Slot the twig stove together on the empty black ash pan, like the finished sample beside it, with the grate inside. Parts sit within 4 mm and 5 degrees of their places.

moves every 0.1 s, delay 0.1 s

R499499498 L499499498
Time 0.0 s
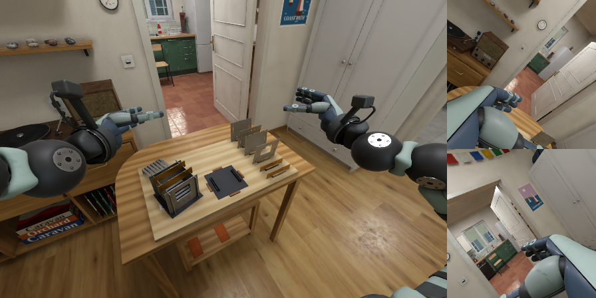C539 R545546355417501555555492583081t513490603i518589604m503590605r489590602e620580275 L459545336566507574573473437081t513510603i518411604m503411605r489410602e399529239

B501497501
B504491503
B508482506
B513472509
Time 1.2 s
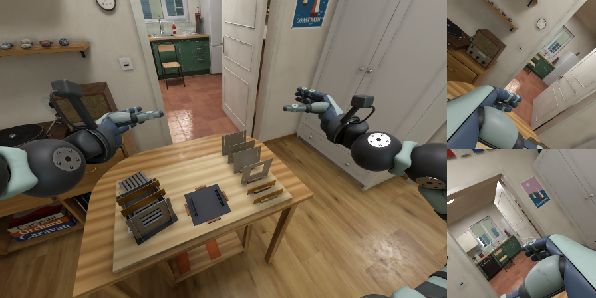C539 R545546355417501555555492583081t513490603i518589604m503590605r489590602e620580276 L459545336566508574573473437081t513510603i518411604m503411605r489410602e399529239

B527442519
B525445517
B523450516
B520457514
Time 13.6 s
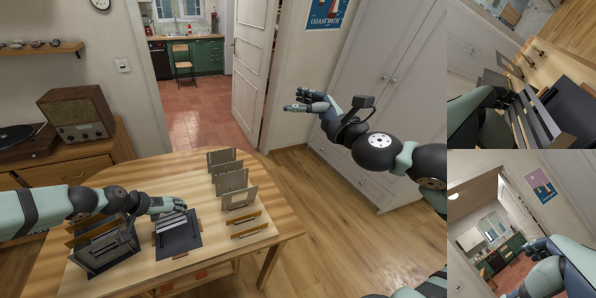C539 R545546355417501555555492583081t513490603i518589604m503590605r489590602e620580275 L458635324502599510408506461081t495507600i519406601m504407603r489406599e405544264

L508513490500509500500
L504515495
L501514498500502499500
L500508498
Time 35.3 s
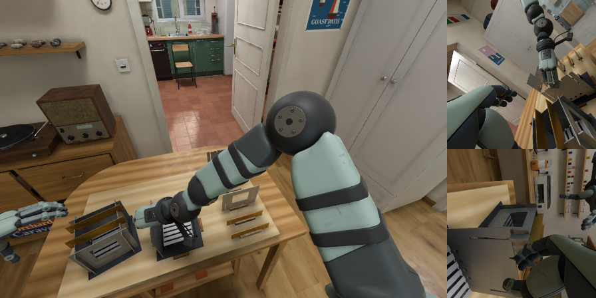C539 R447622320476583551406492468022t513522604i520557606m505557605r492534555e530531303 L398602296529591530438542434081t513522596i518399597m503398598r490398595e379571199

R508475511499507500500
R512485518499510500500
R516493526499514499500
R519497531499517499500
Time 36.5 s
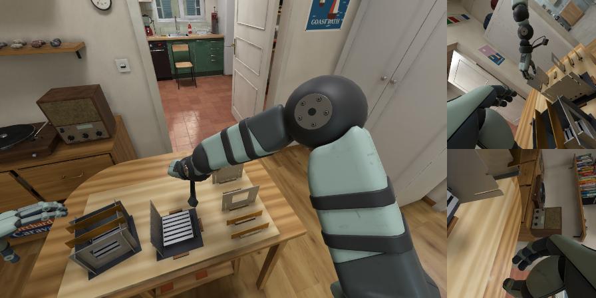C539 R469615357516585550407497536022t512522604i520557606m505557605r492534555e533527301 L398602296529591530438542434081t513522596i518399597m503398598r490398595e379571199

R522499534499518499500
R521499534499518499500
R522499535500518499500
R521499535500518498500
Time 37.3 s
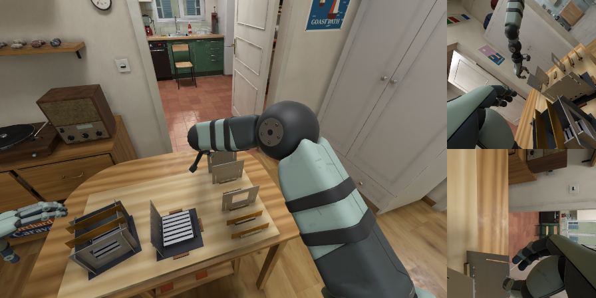C539 R488615388543585530440502580022t512522604i520557606m505557605r492534555e524540307 L398602296529591530438542434081t513522596i518399597m503398598r490398595e379571199

R521499534500517499500
R519499531500516499500
R516500525500513499500
R511502517500509499500
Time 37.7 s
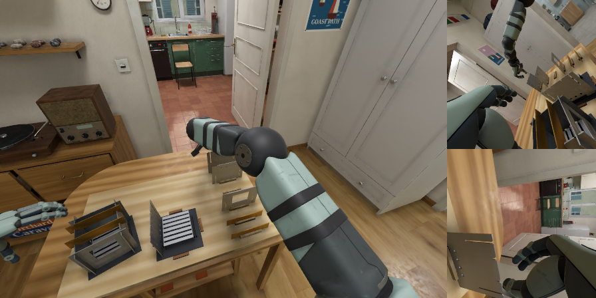C539 R496616401550585518460504592022t512522604i520557606m505557605r492534555e516556311 L398602296529591530438542434081t513522596i518399597m503398598r490398595e379571199

R506505508500505500500
R503507502
R503505500
R503501499501500500500
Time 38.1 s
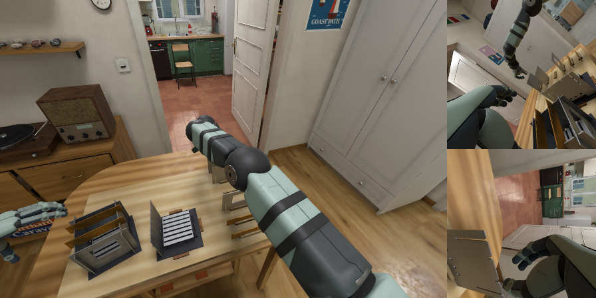C539 R497619403551584515465504593022t512522604i520557606m505557605r492534555e514564312 L398602296529591530438542434081t513522596i518399597m503398598r490398595e379571199

R502500498
hold
R502501498t500502500i500497500m501498500
R503506497t500504500i500495500m501496500
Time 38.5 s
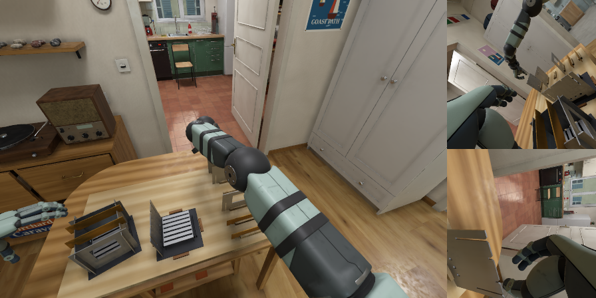C539 R497619403551584516465504593022t512522604i520556606m505557605r492534555e514564312 L398602296529591530438542434081t513522596i518399597m503398598r490398595e379571199

R504512496t500504500m500496500
R505518495t501506499i500496499m500498499
R504522495t500499500i500499500m499500500
R503519496t500502500i500498500m500499500
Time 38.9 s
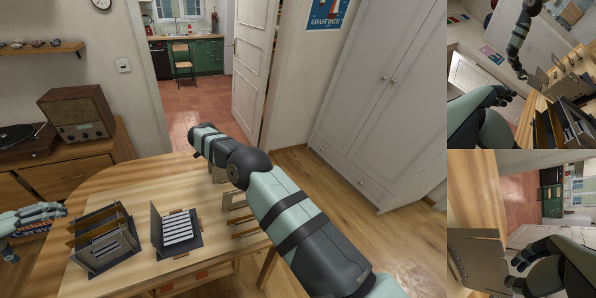C539 R498626402551584516465504593012t513527604i520551605m505553604r492534555e515564313 L398602296529591530438542434081t513522596i518399597m503398598r490398595e379571199

R502513497t501511496i499494498m500494498r500500499
R502505498t500499501i500501500m500501501
Rt500498501m500500501r500500501
Rt499494502i501504501r500500501
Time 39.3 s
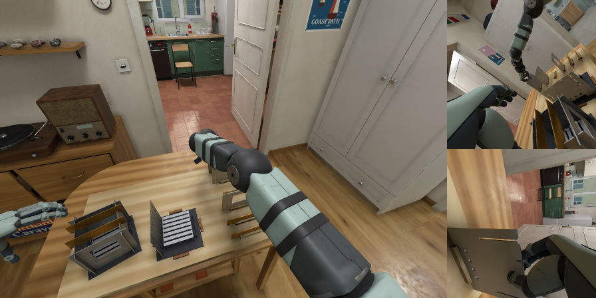C539 R498630402551584516465504593010t513529604i519551605m505552605r492534555e515566313 L398602296529591530438542434081t513522596i518399597m503398598r490398595e379571199

hold
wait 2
R502500498
R503500497
hold
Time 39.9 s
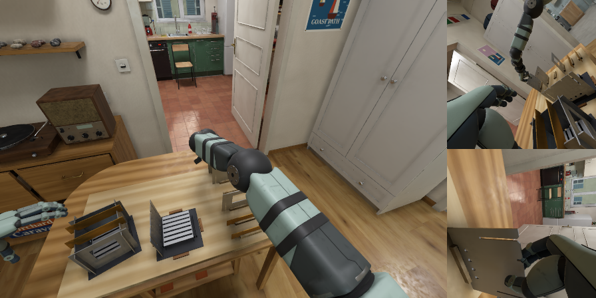C539 R498630402551584516465504593013t513527605i520552605m505552605r492534556e515565313 L398602296529591530438542434081t513522596i518399597m503398598r490398595e379571199

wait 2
Rt500503500i500498500m500497500
Rt500506500i500495500m500495500
Ri500495500m500495500
Rt500505500i500495500m500494500
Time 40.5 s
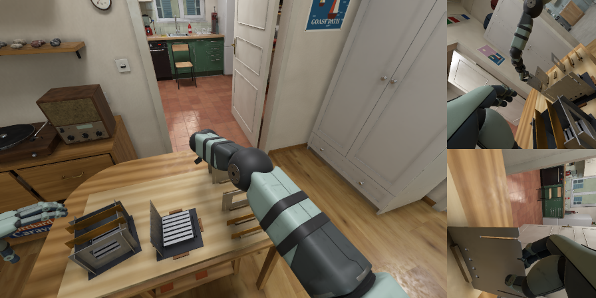C539 R498630401551584516465504593007t513530605i520549605m505549606r492534556e515565313 L398602296529591530438542434081t513522596i518399597m503398598r490398595e379571199

Rt500505500i500494500m500494500
Rt500505500i500494500
Rt501511496i499495498m500495497r500500499
Rt503526486i497489494m499489492r500500498
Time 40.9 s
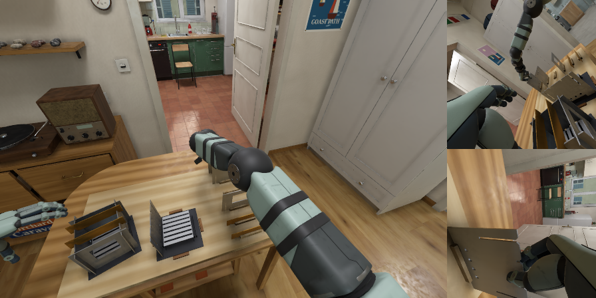C539 R498630401551584516465504593000t513533605i521544606m505544606r492534555e515565313 L398602296529591530438542434081t513522596i518399597m503398598r490398595e379571199

Rt506537474i495483489m498483487
Rt506536475i495482489r500500497
R501497499t506536476i494481490m497481488
R501491499t506535477m498481488r500500498
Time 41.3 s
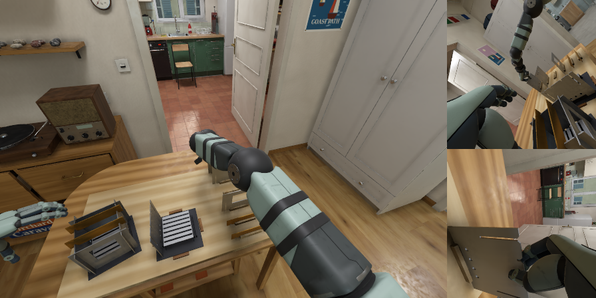C539 R498630401551584516465504593000t513536603i520545605m506544605r492534553e515565313 L398602296529591530438542434081t513522596i518399597m503398598r490398595e379571198

R500484499r500500498
R498474500r500500498
R492469498500498501500
R483474492501496501500r500500498
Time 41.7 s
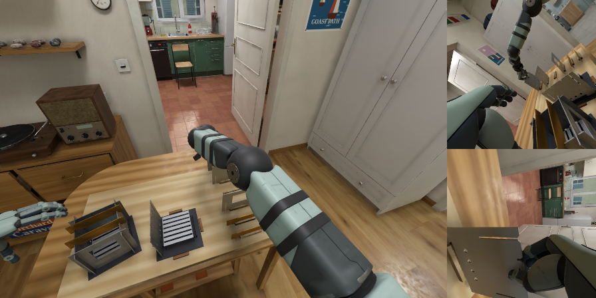C539 R497622402551584516464504593000t513536604i521544605m505544605r492534550e514562312 L398602296529591530438542434081t513522596i518399597m503398598r490398595e379571198

R473482485502493501500
R463491479503490501500
R457495475504488502500r500501498
R458498472504487502500
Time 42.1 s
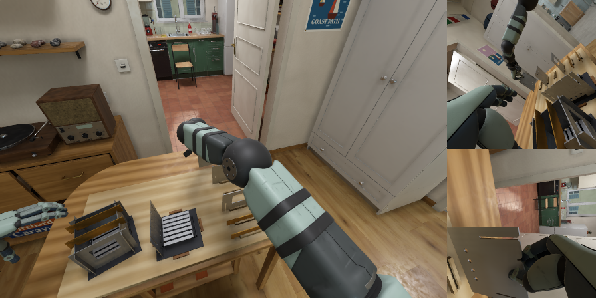C539 R483616396547585525453500588000t513536604i521544605m505544605r492534549e511554307 L398602296529591530438542434081t513522596i518399597m503398598r490398595e379571198

R464498472503486502500e501485493
R476498471502484502500e510479496
R489498470501483501500r500501500
R499498468500482500500
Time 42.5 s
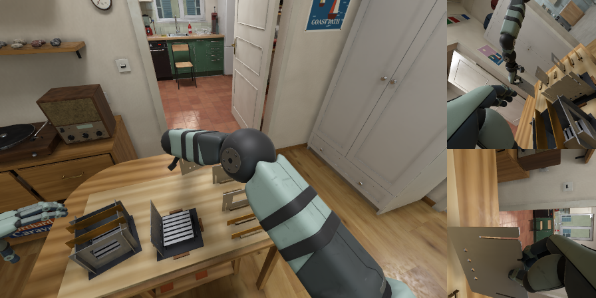C539 R469615384538584538435495576000t513536604i521544605m505544605r492535547e515543304 L398602296529591530438542434081t513522596i518399597m503398598r490398595e379571199

R504499468499482500500 L502499498
R506499468499482500500
R506499468499481499500
R506499469499481499500
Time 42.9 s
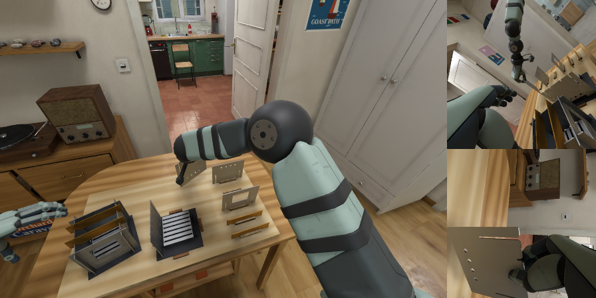C539 R469615371527584547417496555000t513536604i521544605m505544605r492536547e526532302 L398602296529591530438542434081t513522596i518399597m503398598r490398595e379571199

R506499469499482499500
R506499470500482499500
R506499470500482500500
R506499470499482500500i494480489e525494501
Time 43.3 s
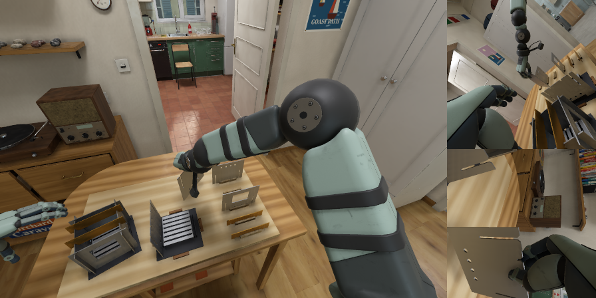C539 R471615359514584553405497531000t513536604i521544605m505544605r492536547e536526301 L398602296529591530438542434081t513522596i518399597m503398598r490398595e379571199

R506499470499481499500
R506499469499481499500
R506499469499482499500
R506499470500482500500
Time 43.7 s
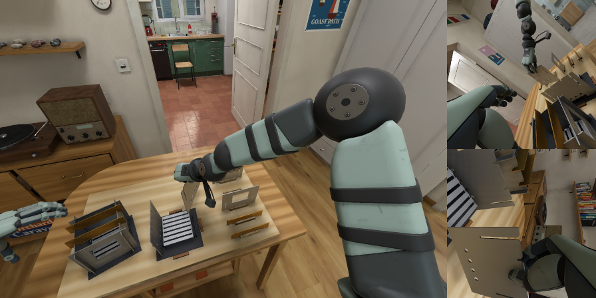C539 R472614346500584554400498503000t513536604i520544605m505544605r492536547e545524300 L398602296529591530438542434081t513522596i518399597m503398598r490398595e379571199

R505498470500482500500
R506499471499482499500
R505499474499483499500
R504500479500487500500
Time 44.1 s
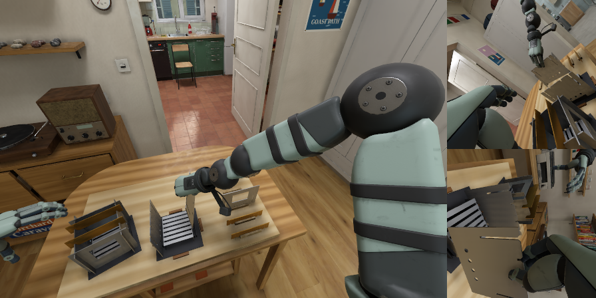C539 R474614334487585552403499477000t513536604i520544605m505544605r492536547e553523300 L398602296529591530438542434081t513522596i518399597m503398598r490398595e379571199

R504503484500491500500
R503506491500495500500
R502508496
R501505499500499500500
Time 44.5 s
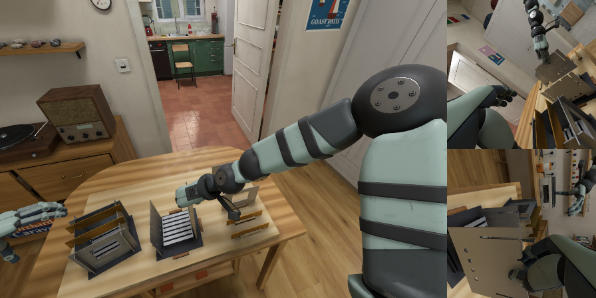C539 R474616328481584550406499465000t513536604i520544605m505544605r492536547e554524301 L398602296529591530438542434081t513522596i518399597m503398598r490398595e379571199

R501501499
hold
hold
hold
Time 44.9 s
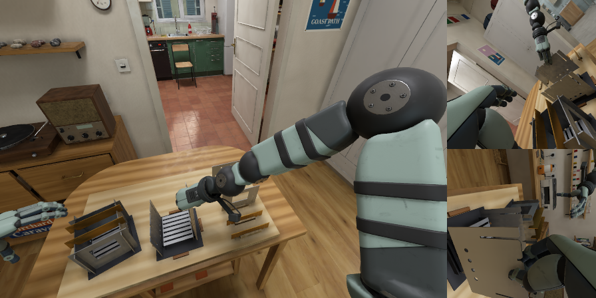C539 R474617328481584550406499465000t513536604i520544605m505544605r492536547e554525302 L398602296529591530438542434081t513522596i518399597m503398598r490398595e379571199

hold
R501499500
R500499500
hold
hold
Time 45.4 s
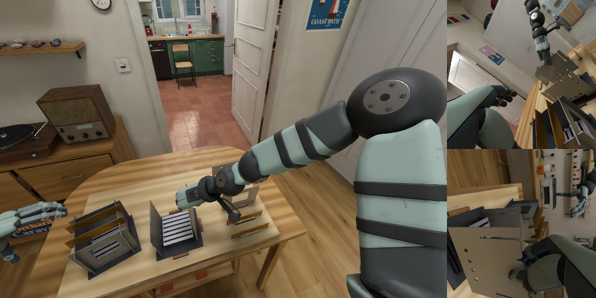C539 R474617328481584550406499465000t513536604i520544605m505544605r492536547e554525302 L398602296529591530438542434081t513522596i518399597m503398598r490398595e379571199

hold
R502504500499497501500
R503508501499495502500
R502511501499496501500
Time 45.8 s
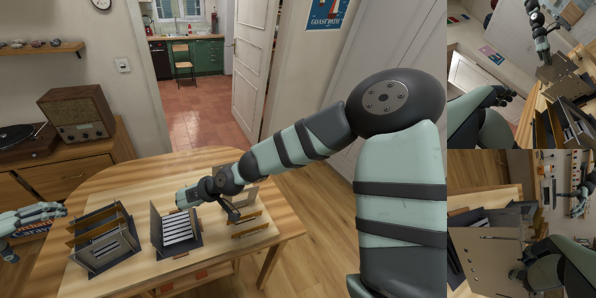C539 R474618329479585549407498462000t513536604i520544605m505544605r492536547e555527304 L398602296529591530438542434081t513522596i518399597m503398598r490398595e379571199

R500511499
R498510498
R498507497
R499503498
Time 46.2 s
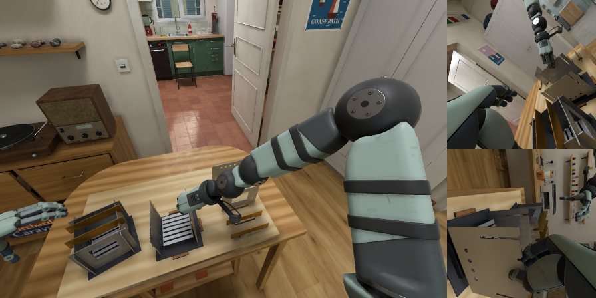C539 R473623328477585547408498460000t513536604i520544605m505544605r492536547e553530306 L398602296529591530438542434081t513522596i518399597m503398598r490398595e379571199

hold
Rt505535477
hold
hold
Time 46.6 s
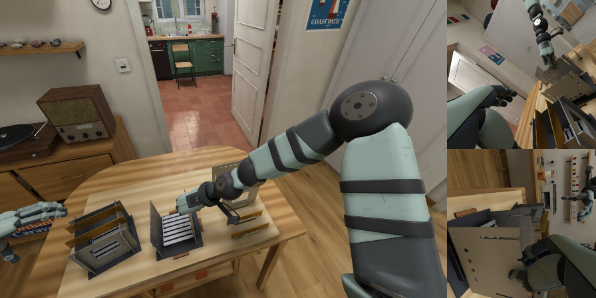C539 R473624328477585547408498460000t513536604i520544605m505544605r492536547e552530306 L398602296529591530438542434081t513522596i518399597m503398598r490398595e379571199

R501501499
R501502499
R502505499
R502507499
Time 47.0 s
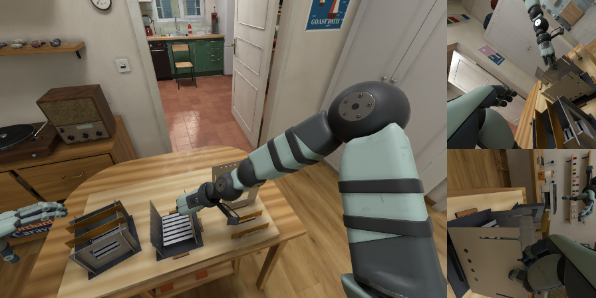C539 R473625328477585547408498460000t512536604i520544605m505544605r492536547e552531307 L398602296529591530438542434081t513522596i518399597m503398598r490398595e379571199

R501508499
R501507499
R501504499
hold
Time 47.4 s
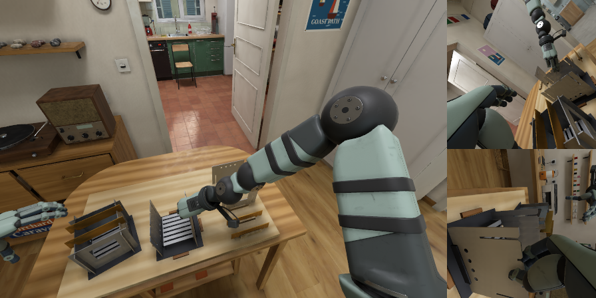C539 R473628328477585547408498460000t512536604i520544605m505544605r492536547e551533309 L398602296529591530438542434081t513522596i518399597m503398598r490398595e379571199

hold
R502499499
Rt503528485i496484492m499486492
R502500500t501510496i499494498m500495498
R501501500t500499500i500501500m500501500
hold
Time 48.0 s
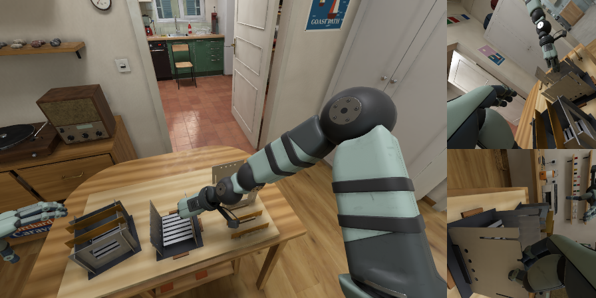C539 R473628328477585548408497460000t512534604i520545606m505545605r492536547e551533309 L398602296529591530438542434081t513522596i518399597m503398598r490398595e379571199

Ri500501500
Rt500500499i500501500m500501500
Rt500498500i500503500m500503500
Rt500493500i500507500m500507500r500499502
